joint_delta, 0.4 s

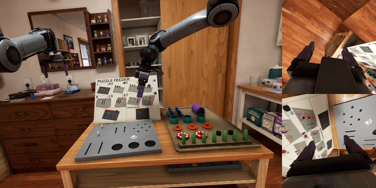R joints 36 41 -65 95 -53 -32 30, 454 -146 198, 22 27 -94, -98 9 -20, 94. L joints 12 5 4 101 5 -97 8, 543 326 327, 28 8 -95, 30 -95 0, 94. Torso joints 771. Base. Camera -300 -103 361, 97 -6 -23, -8 -99 -8

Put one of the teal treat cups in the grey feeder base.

R652558302503484578569500 L500500500500500499500500 B500500500
